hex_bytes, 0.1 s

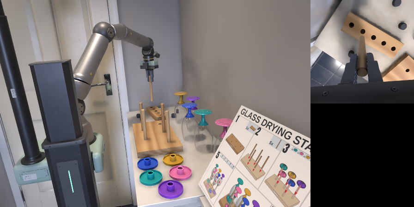R -50 255 1404, 0 100 0, 81 0 -59, 15. Base. Camera 489, -2 28 96, 100 8 0

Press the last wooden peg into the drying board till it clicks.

7378D7820800800800FFF800800800
